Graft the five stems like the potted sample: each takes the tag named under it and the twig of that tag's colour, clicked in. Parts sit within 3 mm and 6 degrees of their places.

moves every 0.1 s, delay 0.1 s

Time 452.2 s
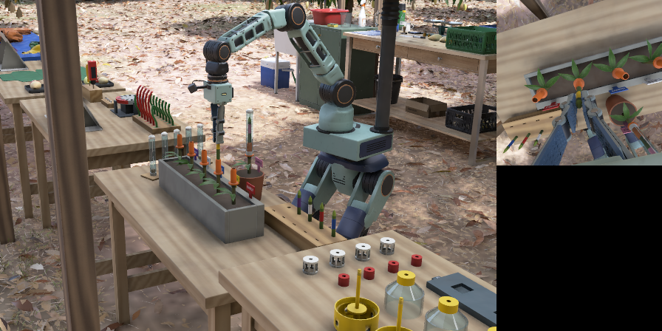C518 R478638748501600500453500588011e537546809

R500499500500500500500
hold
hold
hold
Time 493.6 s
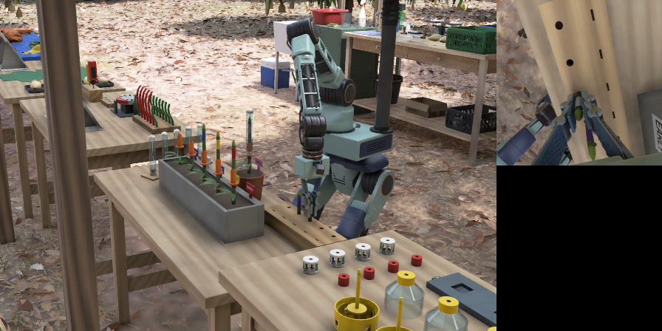C518 R553690720501600500411501454011e547557781

R500467500500512500500e505484515
R500472500500513500500
R500487500500507500500
hold
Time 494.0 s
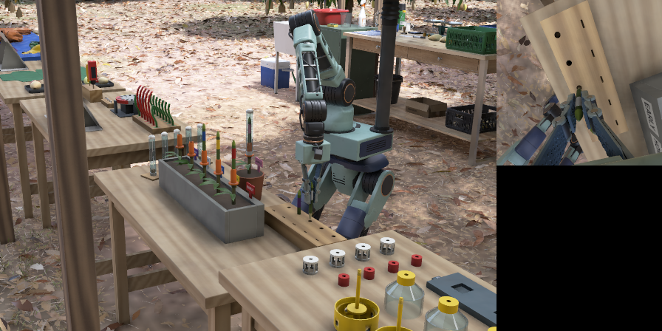C518 R553678720500600500406500465011e549550786

hold
hold
R496482503500505500500
R490464507500511500500
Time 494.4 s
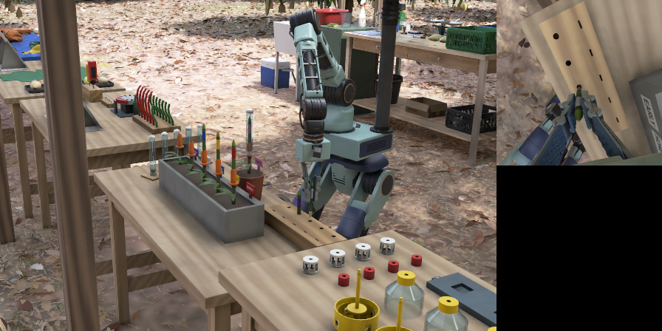C518 R553677720501600500406501467011e549550787

R481456514500514500500
R474461520501514500500
R468466525501515500500
R465469528500516500500
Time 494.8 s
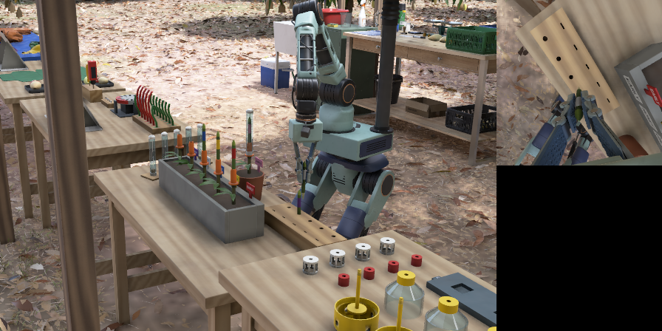C518 R546661725500600500401500485011e553542798

R463474529500515499500
R461477530501515499500
R460480531501516500500
R460481531501515500500
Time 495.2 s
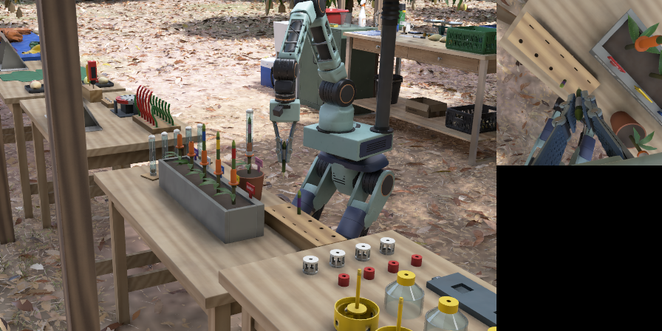C518 R530649738501600500400501509011e555536810

R460483531501515500500
R458485532501516500500
R459486532500515501500
R458487532500515501500
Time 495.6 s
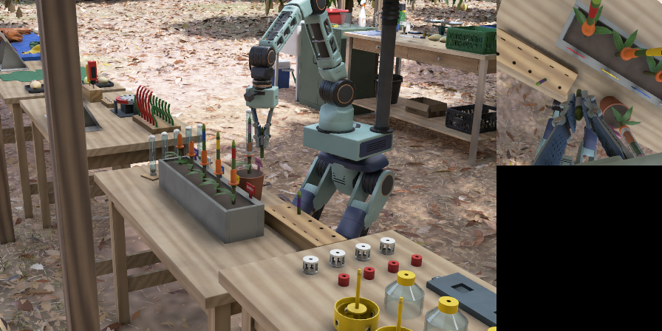C518 R512641751502600500405502532011e556533817

R458488532501515500500
R457490533501515500500
R458491533500515500500
R458492533500516500500
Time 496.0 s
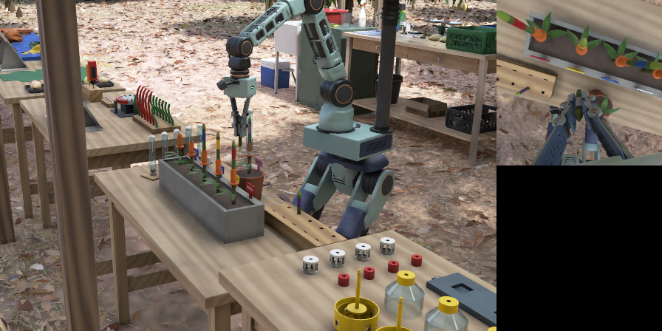C518 R494636765502600500415501552011e553534821

R457493533501516500500e482507508
R457494533501515501500e481509508
R457496533500515501500
R458497532500515500500
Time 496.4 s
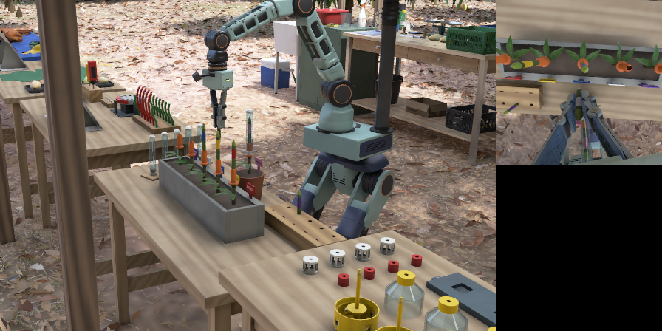C518 R475633780502600500430501571011e546537824

R458500532500515500500
R461503531501514501500
R470507524501511501500
R478511517500508501500
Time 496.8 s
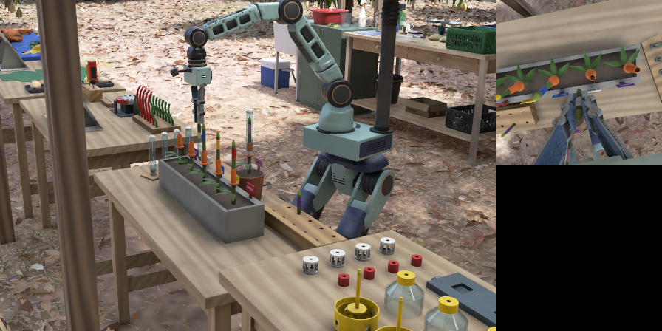C518 R457632794502600499447502585011e535543826

R488508509
hold
hold
hold
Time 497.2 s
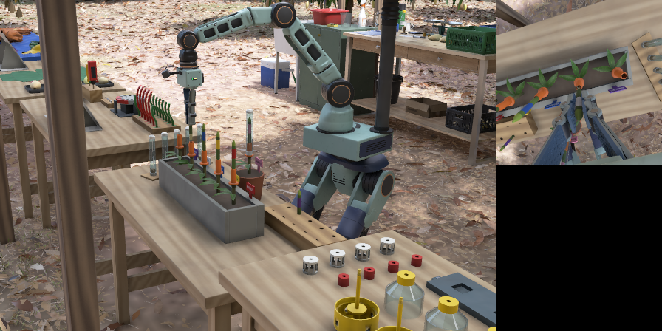C518 R451635799502600499454501589011e531546827

hold
R500503500
R500506500
R500513500
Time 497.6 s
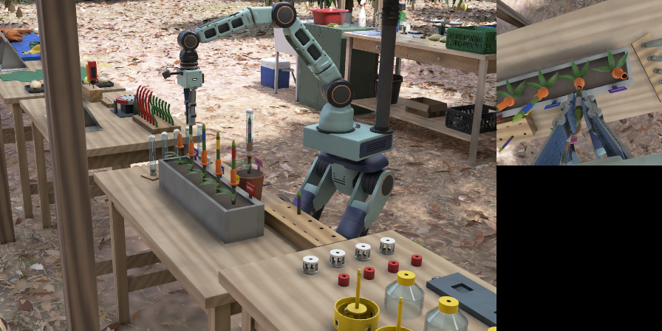C518 R451636799501600499453501588011e531546827

R501519499
R500518499
R500512500
hold
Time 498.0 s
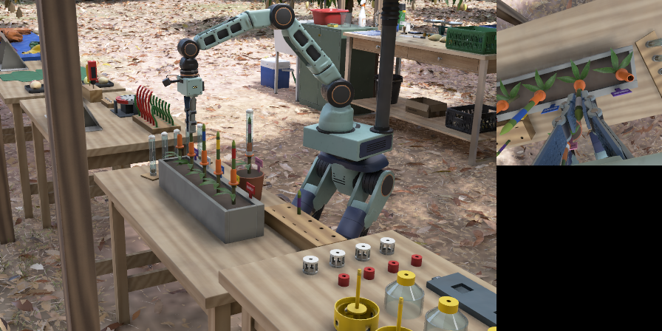C518 R451643799501600499453501588011e530547827

R500503500
R500503500
hold
R500500500
R500486500
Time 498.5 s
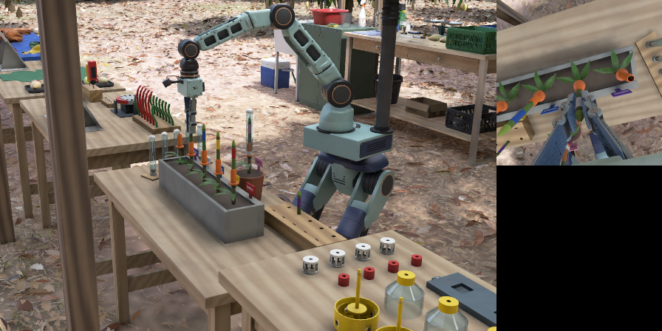C518 R451643799501600499453501588011e530547827

R500472500
R500476500
hold
hold
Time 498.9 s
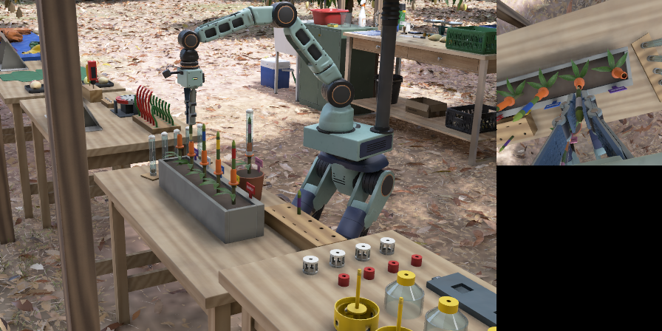C518 R451635799501600499453501588011e531545827

hold
hold
R500500500502500499500
R500501499503500499500
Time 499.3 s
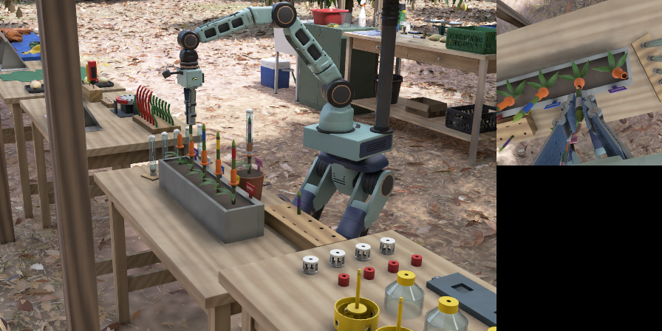C518 R451635799501600500453501588011e531546827

R500503499
R501504500
R501511501
R500518500
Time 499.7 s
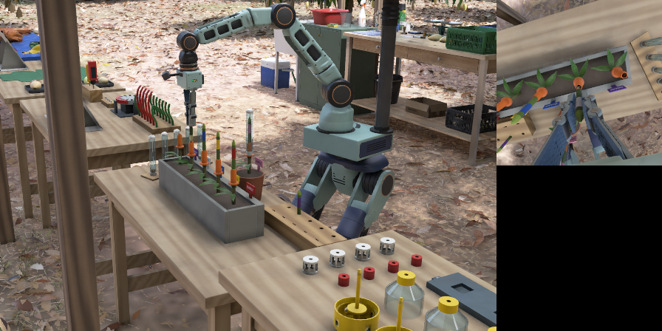C518 R451637798502600502453499588011e530546826

R499518500
R500512500
R501506500
hold
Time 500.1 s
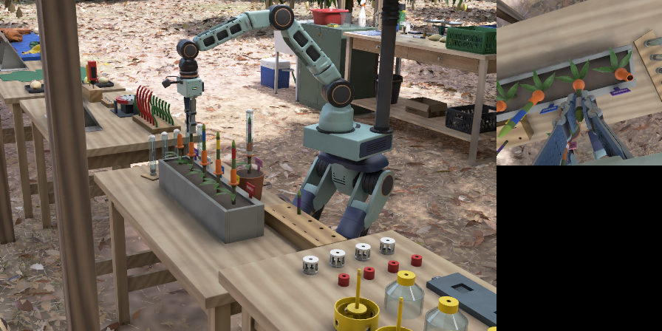C518 R451643799502600502453499588011e529548825

hold
hold
R500503500
R500506500
hold
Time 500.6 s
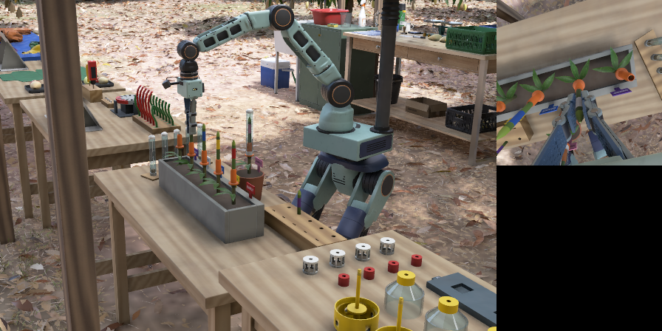C518 R451644798502600502453499588011e529548825

hold
R500500500
hold
R500500500500500500511
hold
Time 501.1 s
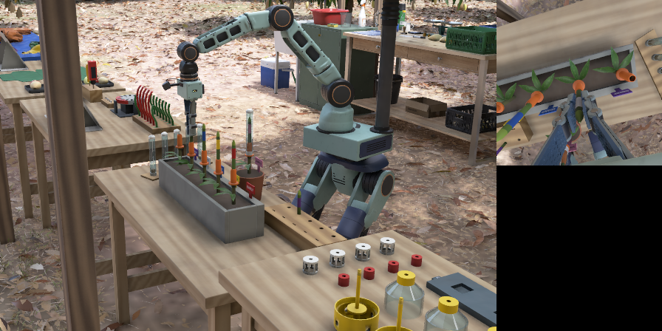C518 R451645799502600502453499588011e529548825

hold
hold
R500498500
R500485500
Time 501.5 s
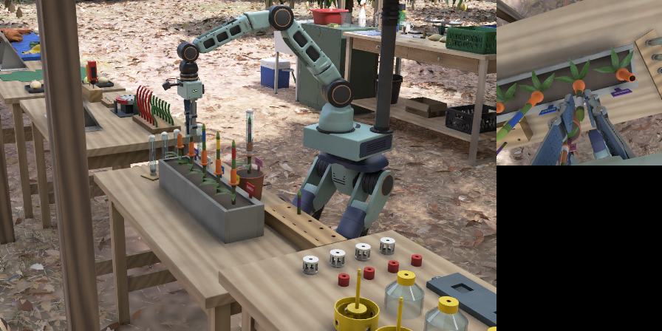C518 R451645799502600502453499588022e529548825

R500470500
R500459500499500501500
R499456500498500501500
R500472501
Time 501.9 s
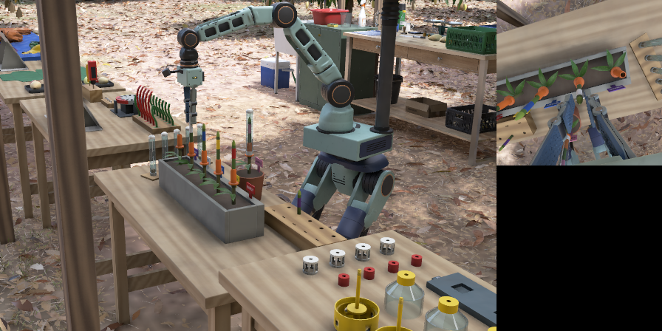C518 R451631798501600501453500588022e532545826

R500490501499500500500
hold
R500501500
hold
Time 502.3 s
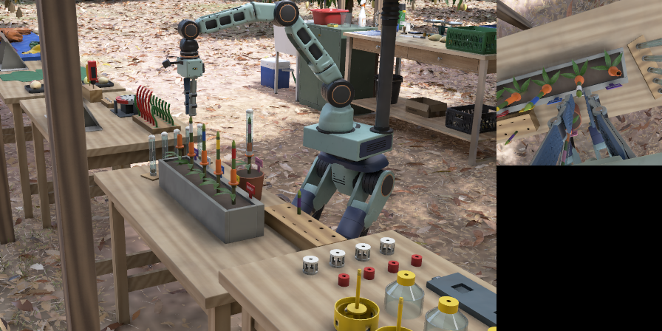C518 R451627799501600500453501588022e533544827

hold
R500500500500500500478
hold
hold
hold
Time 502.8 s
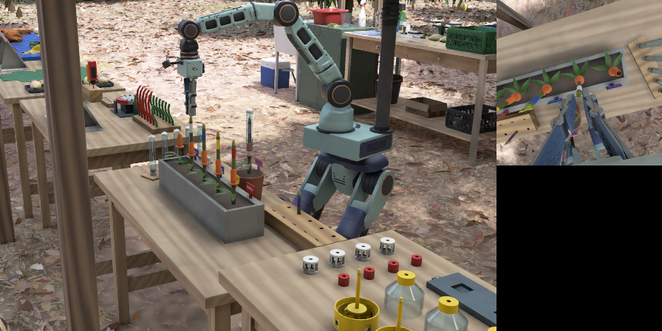C518 R451627799501600500453501588010e533544827

hold
hold
R500503500
R500507500
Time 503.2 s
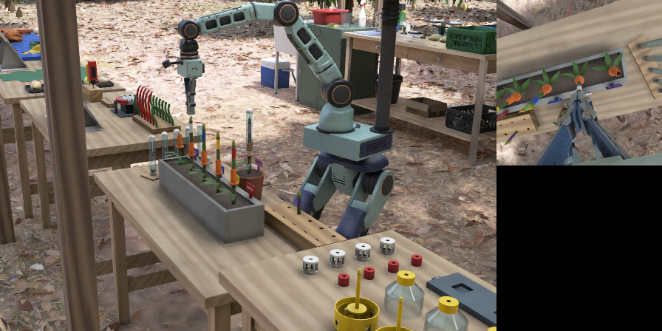C518 R451627799501600500453501588000e533544827

R500511500
R499512500
R500514500
hold
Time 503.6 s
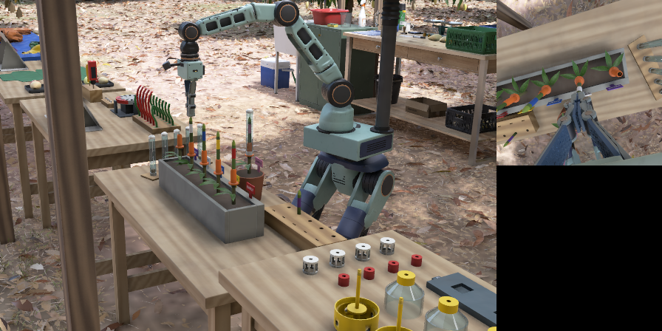C518 R451628799500600499453501588000e533544827

R499509500
R499501499
R499497499
R500496500
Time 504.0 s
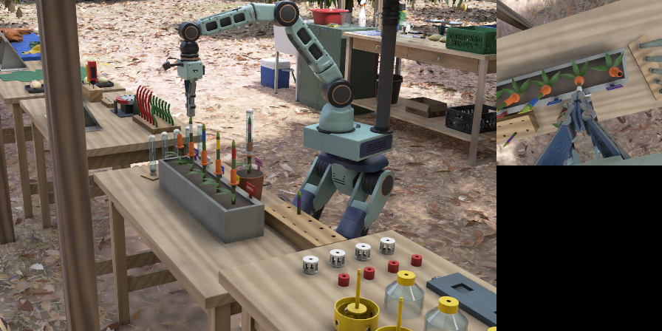C518 R451628799501600500453501588000e533544826

hold
R500499500
hold
R500500500500500500522
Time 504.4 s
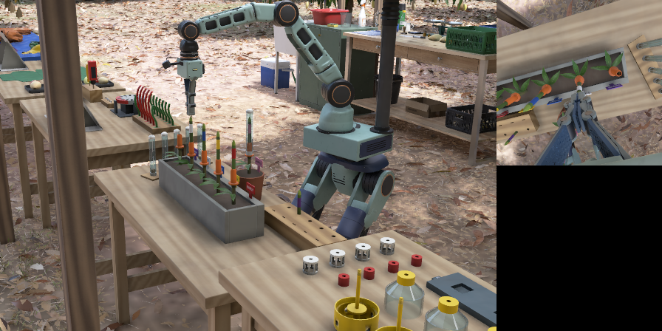C518 R451627799501600500453501588000e533544826

hold
hold
hold
hold
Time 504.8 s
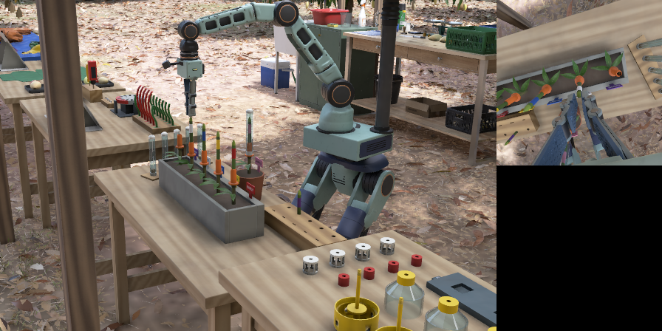C518 R451627799501600500453501588018e533544826

hold
R500511500
R500531500
R500535500e493505502
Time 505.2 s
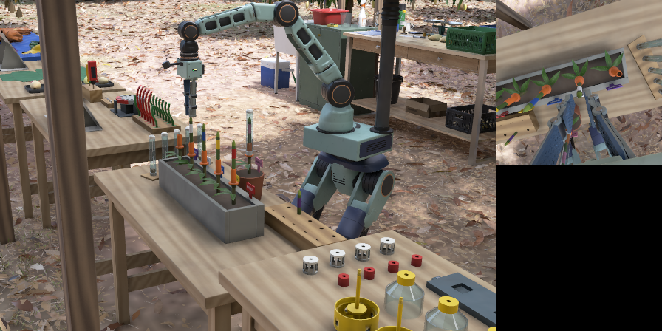C518 R451629799501600500453501588022e533544826

R500519500e496503503
Re499500501
hold
hold
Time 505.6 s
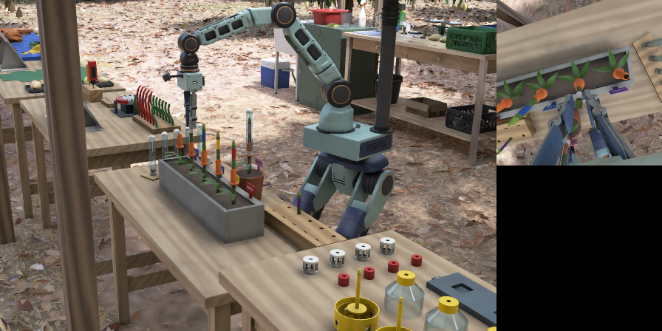C518 R451638799501600500453501588022e531546827

R500500500500500500487
hold
hold
hold
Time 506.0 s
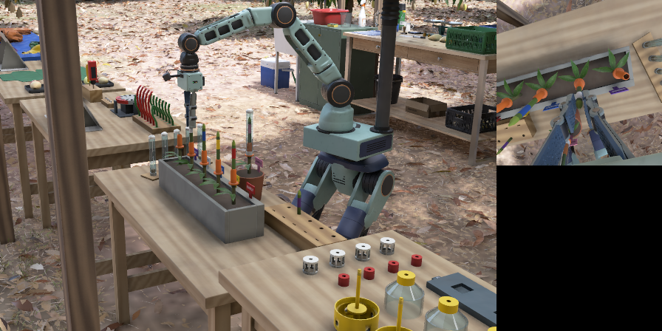C518 R451638799501600500453501588012e531546827

R500499500
R500498500
hold
R500497500
hold
hold
R500497500500500500521
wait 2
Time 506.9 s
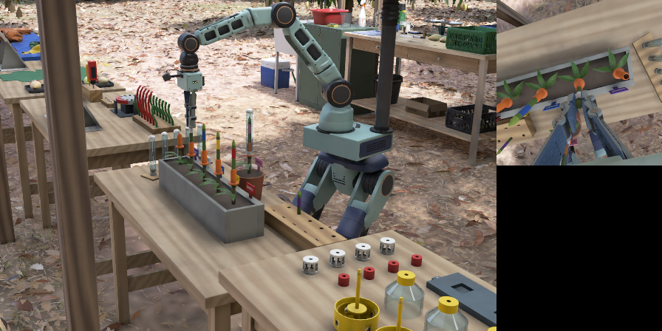C518 R451638799501600500453501589011e531546827

hold
hold
hold
R500496500500496500500
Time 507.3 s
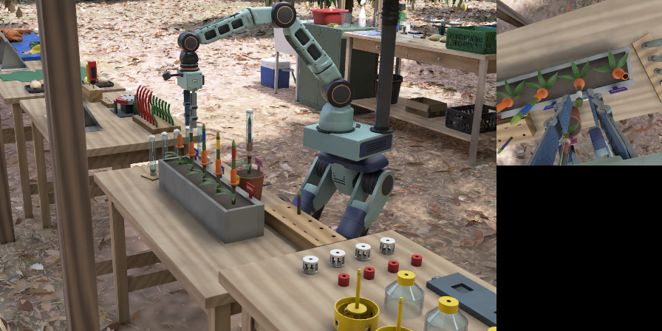C518 R451637799501600500453501588032e531546827

R500487500500488500500
R500478500500483500500
R500473500500481500500
R506470495500482500500
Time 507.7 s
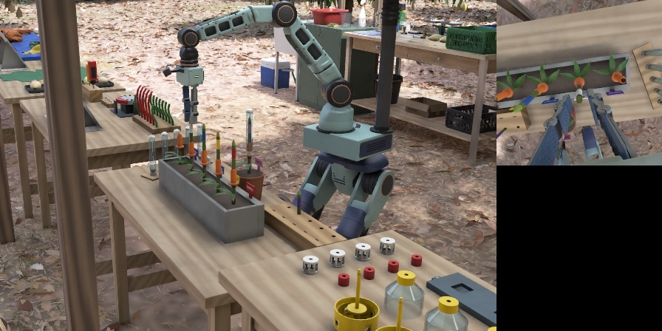C518 R451632799501600500441501581032e532545828

R518469488500484500500
R531476479500485500500
R539491474500485500500
R542504471500485500500
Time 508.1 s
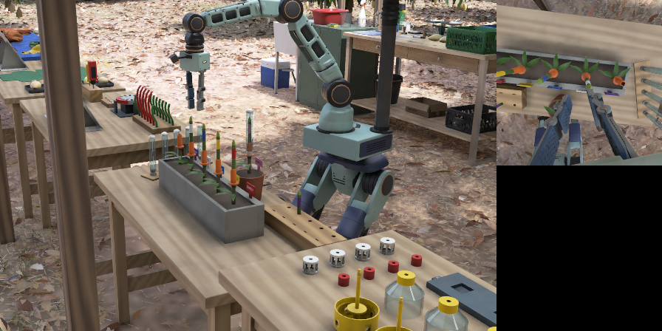C518 R458620794500600500422501563032e539540828

R542510471500485500500
R542513471500485499500
R541515472500486499500
R541517471500485499500
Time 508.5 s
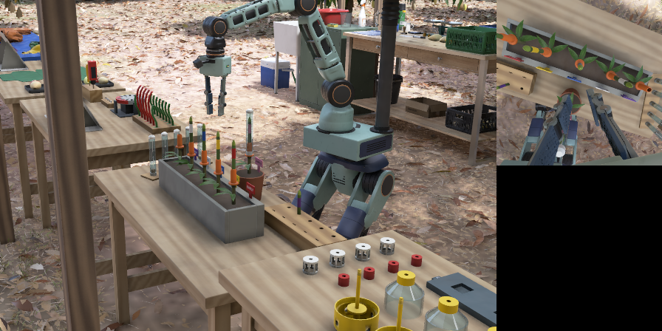C518 R476623781500600500410500544032e550534826

R541518472500485500500
R541520472500485500500
R540520473500485499500
R540522473500485499500
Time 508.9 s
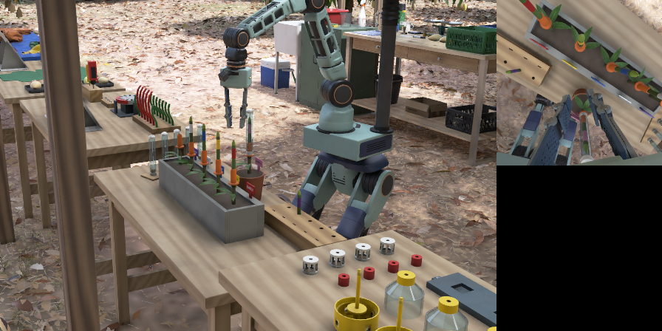C518 R494631769500600500403500522032e556532824

R539522473499486500500
R539523474499486500500
R538523474500485499500e496503492
R538525474500485499500e492505489
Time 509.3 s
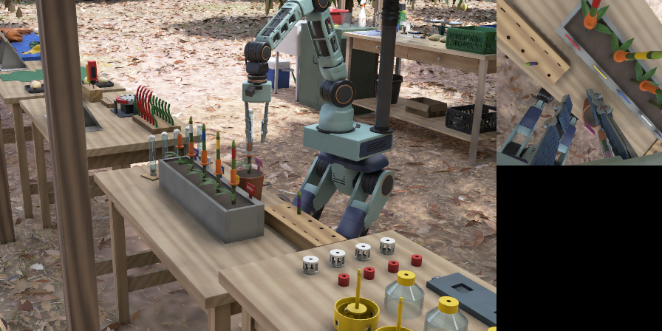C518 R512641757500600500400500500032e559532821

R538525474500485499500
R538526474499485500500
R537527474499485500500
R537529475500485500500
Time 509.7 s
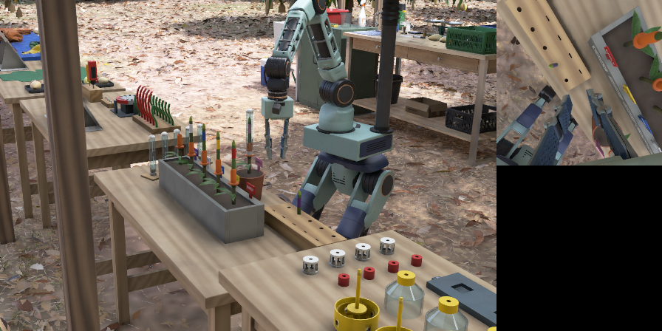C518 R528652746500600501403500478032e556534814

R534529476500486500500
R528528481499488499500
R519525487499492499500
R511518492499495500500
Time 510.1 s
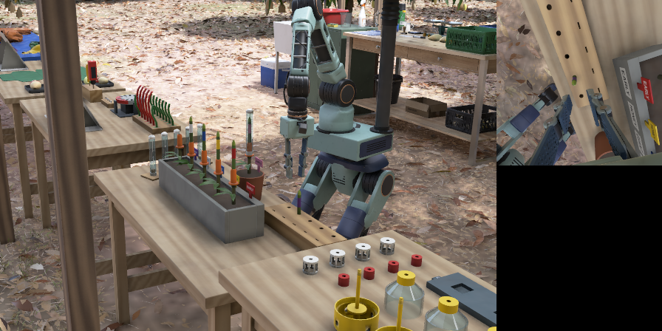C518 R543664736500600501409501458032e552539804

R505508496
R502501500
hold
hold
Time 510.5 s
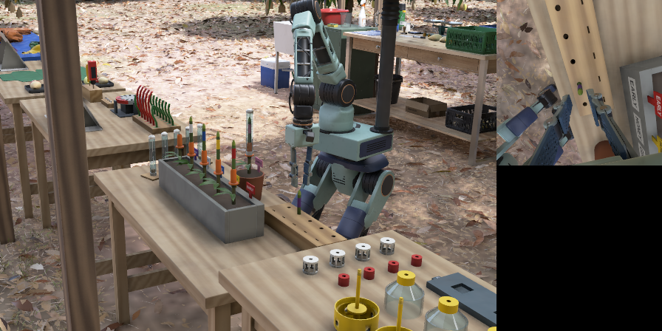C518 R546669734500600500411500454032e551541800

R499516500
R499532500
R500539500
R500536500
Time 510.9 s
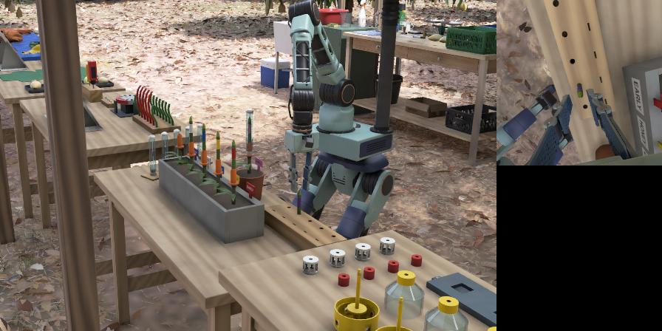C518 R546676734501600500411501454032e549544797

R500530501
R500523501500500500500
R501514500
hold
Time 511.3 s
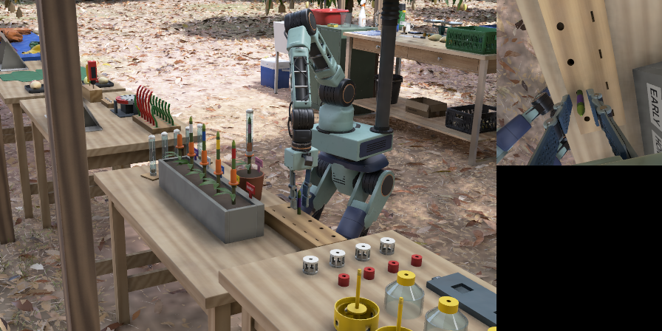C518 R546690734501600501411501454032e545551789

hold
hold
hold
R500500500500500500477
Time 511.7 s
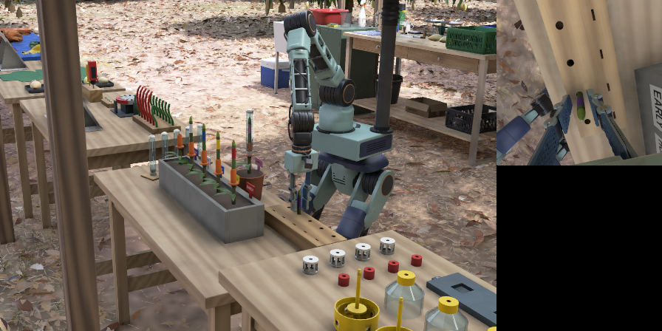C518 R546691734501600500411501454032e545551789

hold
hold
hold
hold
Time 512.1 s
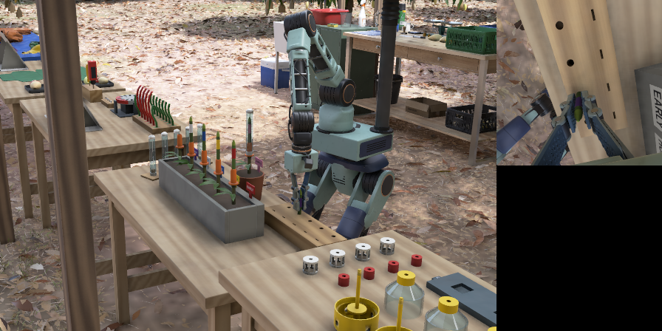C518 R546691734501600500411501454011e545551789

hold
R500498500
R500489500
R500478500500501500500
R500470500500508500500
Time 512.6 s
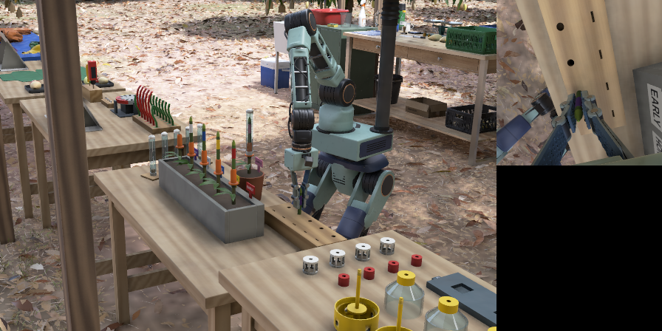C518 R546687734501600500411501454011e546550790

R499469500500514500500
R500479500500510500500
R500493500
hold
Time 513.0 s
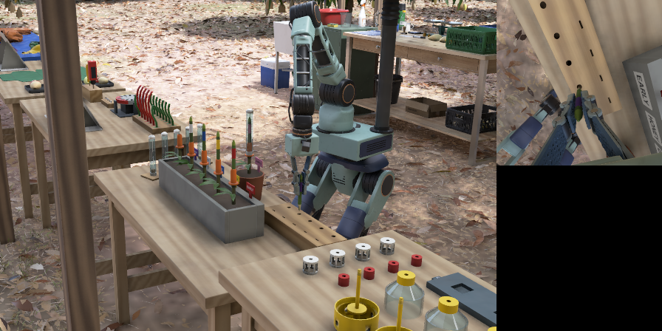C518 R546677734500600500406500466011e550544796

hold
R488489510500505500500
R476477519500511500500
R469472526500513500500
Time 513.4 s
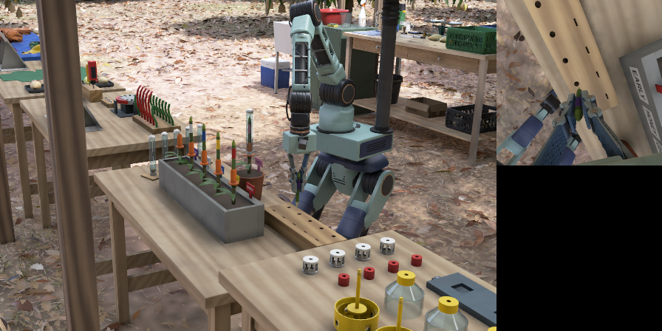C518 R542674737500600500404500471011e550543798

R467473528500514499500
R465474529500514499500
R464475530501514500500
R464477530501514500500
